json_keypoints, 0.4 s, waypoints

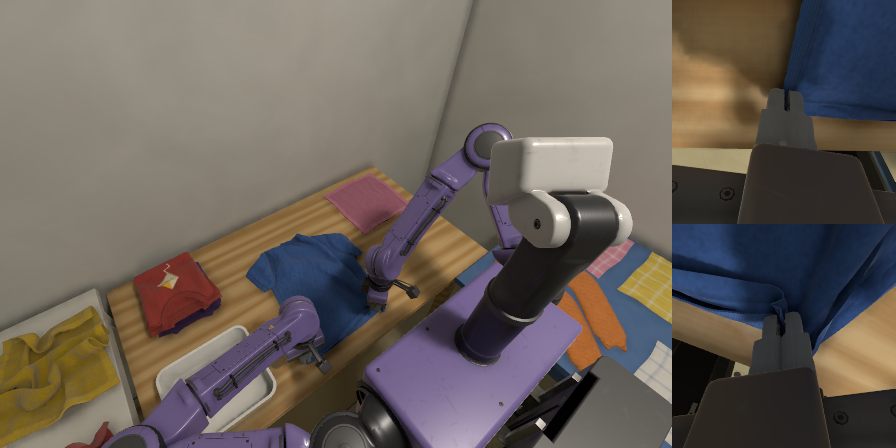R 315 -71 30, 0 0 -100, 64 -77 0, 4. L 314 172 30, 0 0 -100, -17 -99 0, 2. Base. Camera 22 302 865, 54 -42 -73, -60 -80 1
{"right": {"points": [314.8, -70.8, 150.3, 306.7, -61.3, 30.3, 322.4, -80.1, 30.2]}, "left": {"points": [313.9, 171.7, 149.7, 311.8, 160.8, 29.7, 315.6, 182.6, 29.7]}, "base": [0.0, 0.0, 0.000]}

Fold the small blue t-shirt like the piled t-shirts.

{"right": {"points": [315.9, -69.2, 151.1, 301.4, -52.1, 31.0, 329.2, -88.1, 31.1]}, "left": {"points": [313.2, 172.0, 149.7, 311.6, 159.2, 29.7, 315.9, 184.2, 29.7]}, "base": [-0.1, 0.0, 0.000]}
